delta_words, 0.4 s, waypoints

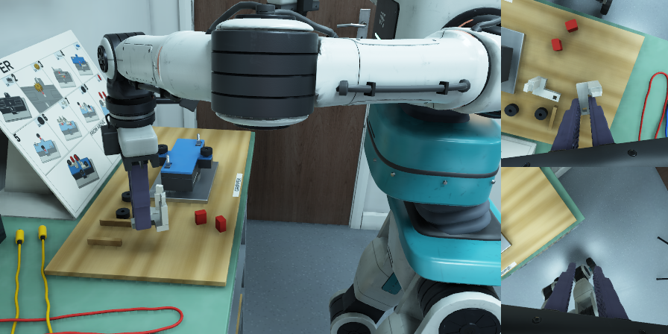R 101 260 1077, 0 100 0, 74 0 67, 31. L -165 402 606, -1 100 0, 36 0 -93, 15. Base. Camera 469, 1 45 89, 100 -3 0

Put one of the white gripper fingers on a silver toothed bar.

R right 0 L right 9 up 54 away 87 ccw 37 close 15
